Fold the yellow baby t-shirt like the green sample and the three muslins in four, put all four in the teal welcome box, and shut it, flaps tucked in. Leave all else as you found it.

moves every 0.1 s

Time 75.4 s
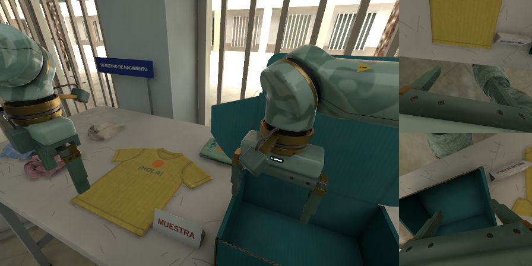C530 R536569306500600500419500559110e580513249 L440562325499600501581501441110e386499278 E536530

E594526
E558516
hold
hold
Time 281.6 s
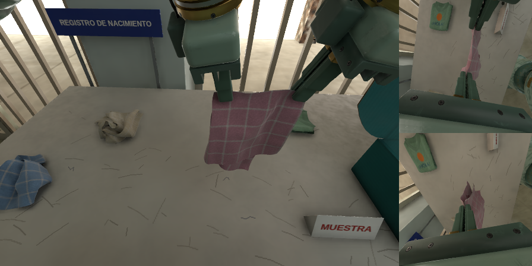C542 R536536311481593531494530405002e610498263 L509536312523593529494531405003e428508298 E503542

hold
hold
hold
R496502503501499502500 L496500502501499502500
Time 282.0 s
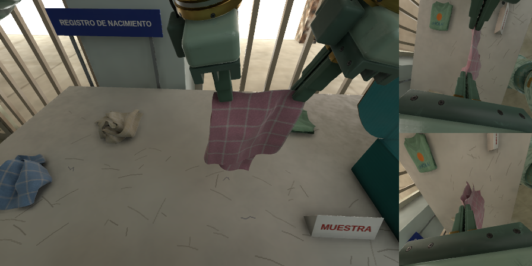C542 R536536311481593531494530405002e610498263 L509536312523593529494531405003e428508298 E503542

R491504506502498505500 L491500505502498505500
R487506510504497507500 L487500508503497507500
R484508513504496508500e501510507 L485500510503496509500
R483509515504496509500 L484500511504496509500
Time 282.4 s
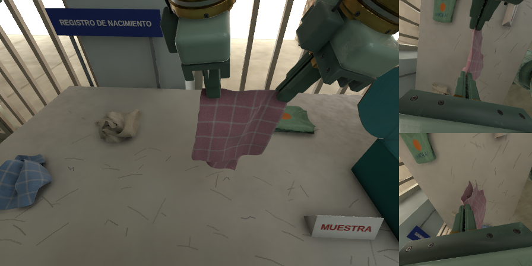C542 R531538315472590534495534406002e610502265 L503536316513594533495534406003e427505297 E503542

R482509515504496510500 L484500510504497509500
R482509514505496510500 L484501510504496510500
R482509513505496510500 L484501509504496510500
R483509513505496510500 L484501509505496509500
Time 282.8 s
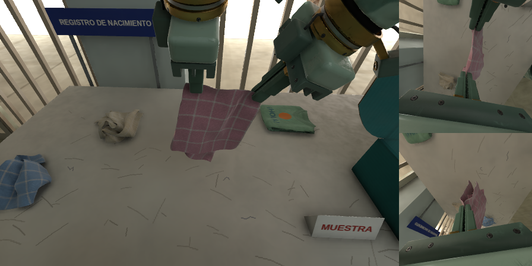C542 R523543321457582537495539408002e610508270 L497536320498592539495539408003e427501294 E503542

R482509514504496510500 L485501510505496509500
R482509514504496510500 L485501510504496510500
R482510513505496509500 L486501509504496510500
R482510513504496509500 L486502508503496509500
